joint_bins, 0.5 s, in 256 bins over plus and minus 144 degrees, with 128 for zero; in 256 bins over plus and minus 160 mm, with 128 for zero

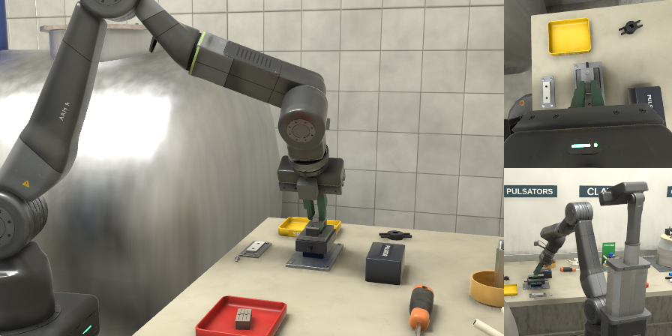R joints -13 34 76 35 62 96, 586 178 86, 7 53 -84, 99 -14 0, 11. Torso joints 318. Camera 661 -903 367, -18 97 -18, 98 18 0

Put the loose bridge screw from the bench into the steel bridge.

128 127 128 127 129 129 55 128
